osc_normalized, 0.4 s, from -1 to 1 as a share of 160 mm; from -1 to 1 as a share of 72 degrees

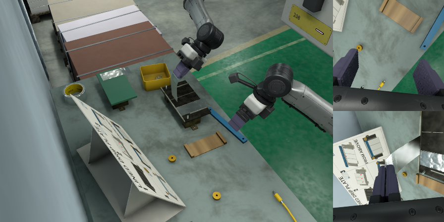R 617 -57 1064, 71 0 -71, -71 -1 -71, 0. L 544 242 1081, 34 -20 -92, -89 -38 -25, 94. Base. Camera 1030 737 1806, -29 -63 -72, -90 43 -1

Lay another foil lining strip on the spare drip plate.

[-0.017, 0.008, -0.034, 0.000, 0.000, 0.000, 1.00, 0.000, 0.000, 0.000, 0.000, 0.000, 0.000, -1.00, 0.000, 0.000, 0.000]
